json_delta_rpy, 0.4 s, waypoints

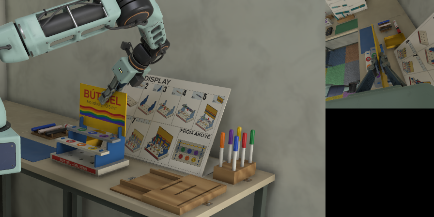R 512 385 195, -25 65 -72, 93 36 -1, 3. Base. Camera -196 -1159 567, 50 84 -23, 86 -50 5

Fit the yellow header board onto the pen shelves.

{"arm": {"position": {"x": 0.2, "y": 0.8, "z": -10.1}, "rotation": {"roll": -0.2, "pitch": -0.1, "yaw": -0.1}, "grip": 0.00}, "base": {"forward": 0.0, "left": 0.1, "turn_left": 0.0}}
